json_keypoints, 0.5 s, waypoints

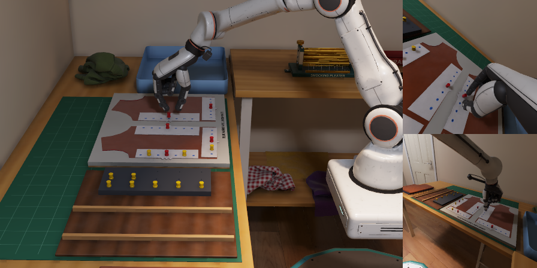R 657 -313 66, -4 -3 -100, 100 0 -4, 6, tips 22 47 176, 22 86 178, 9 63 103, -14 57 90, -30 55 84. Base. Camera 562 1293 785, 0 -89 -46, -100 0 1
{"arm": {"points": [662.0, -308.9, 185.7, 644.2, -312.8, 66.4, 670.0, -312.7, 65.3], "thumb": [21.6, 46.9, 176.2], "index": [22.3, 85.6, 178.2], "middle": [8.7, 62.5, 103.2], "ring": [-13.8, 57.3, 90.1], "little": [-30.2, 55.3, 83.7]}, "base": [0.0, 0.0, 0.000]}

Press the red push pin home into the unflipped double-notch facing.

{"arm": {"points": [658.2, -312.7, 168.1, 637.5, -313.0, 49.1, 663.5, -312.8, 47.5], "thumb": [21.8, 47.3, 176.2], "index": [22.3, 86.6, 178.2], "middle": [8.7, 62.2, 104.6], "ring": [-13.8, 57.3, 93.0], "little": [-29.6, 55.2, 84.8]}, "base": [0.2, 0.0, 0.000]}
